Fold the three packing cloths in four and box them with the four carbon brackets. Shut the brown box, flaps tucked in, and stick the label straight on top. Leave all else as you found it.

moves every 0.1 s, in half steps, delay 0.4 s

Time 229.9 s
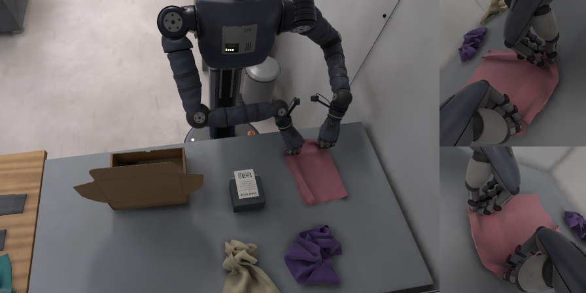C561 R585794414501600500571499429000t514538625i522552626m504555626r487547622l472549609e487743418 L616795421501600500536500593000t516459625i521446625m503449627r487452622l472451609e629743521

hold
L502506501i497511495
R496510498
hold
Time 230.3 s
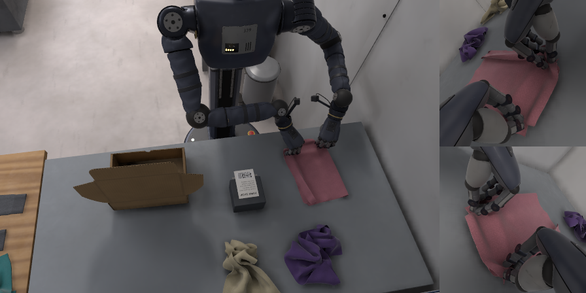C561 R585794414501600500571499429000t514539625i522553626m504555626r487547622l472549609e487743418 L616794421501600500536500593000t519459625i523451623m509448627r487453622l472451609e629743521

R496508498
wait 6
R496510498
hold
hold
R493502496 L497498496
R488492492499500502500 L492488494
R484476488496502500500 L487474489
R479462488494502499500 L483462485
R476452486494502499500 L477452482500502500500i496512494
R472448484494502499500 L474446481
R473446482494502499500e479480474 L473444478
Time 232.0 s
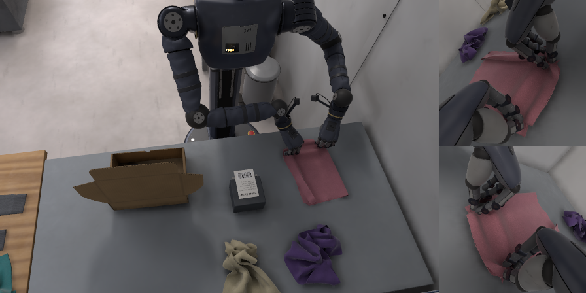C561 R584794413500600499571499429000t515539625i522553626m504555626r487547622l472549609e486743418 L615793420501600500536500593000t518458625i523450624m509448628r487453622l472451609e629743521

R471446481493502501500e479476474 L476444477i500514493
R471444481493502501500 L476444477500502500500
R473444482494500499500 L475444479
R477444484494500499500 L476444481
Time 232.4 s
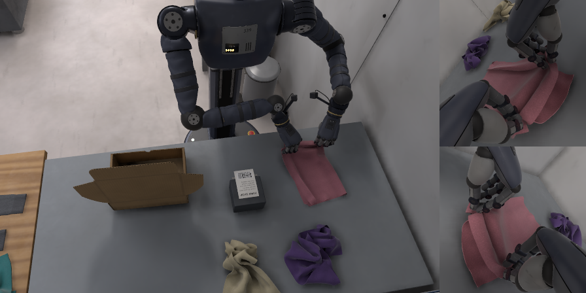C561 R580786411501600495570496428000t515539625i522553627m504554626r487547622l472549609e482741415 L611785417501600500537500593000t517458624i521449624m508448627r487453622l472451609e632743516

R478442485493502501500 L478442481i496512494
R483440485491502500500 L483440480499502502500
R487440485489502499500e497472479 L486438482497502501500
R489440486489502499500e499470479 L488438483496502500500i499514493
